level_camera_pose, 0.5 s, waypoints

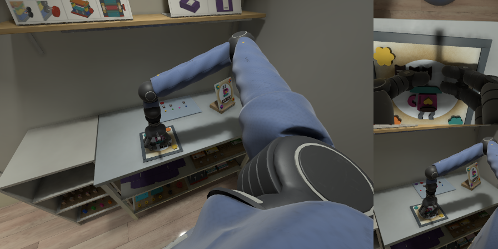R -171 666 513, -3 100 -2, -94 -4 -33, 18, tips 0 -22 160, 15 19 161, -15 18 161. Camera 1491, 0 69 72, 100 0 0
R457667378497600498406496467018t500500500i500500500m500500500

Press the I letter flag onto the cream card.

R457669378496600498406496467016t500502499i500499499
